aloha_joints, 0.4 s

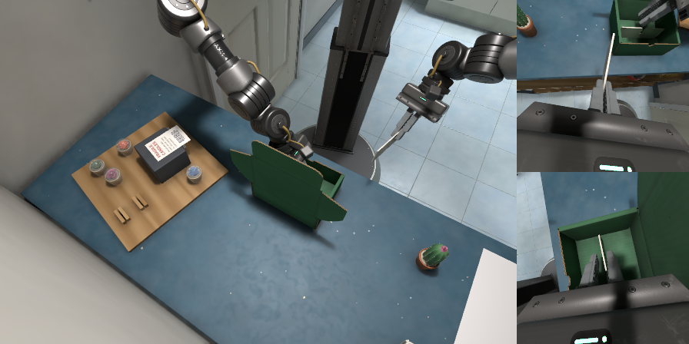R joints 78 27 -118 90 -24 -5 -104, 549 -88 89, 18 51 -84, 95 -31 1, 16. L joints 82 30 -132 136 -19 -67 -58, 395 122 157, 51 -34 -79, -54 -84 1, 3. Torso joints 923. Base. Camera 978 -73 857, -48 -17 -86, -26 97 -4
[1.431, 0.525, -2.296, 2.374, -0.327, -1.162, -1.015, 0.02, 1.356, 0.468, -2.058, 1.569, -0.416, -0.079, -1.811, 0.15, 0.923, 0.000, 0.000, 0.000]

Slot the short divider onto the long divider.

[1.424, 0.530, -2.292, 2.373, -0.322, -1.163, -1.027, 0.05, 1.396, 0.628, -2.051, 1.815, -0.438, -0.288, -1.609, 0.15, 0.924, 0.000, 0.000, -0.001]
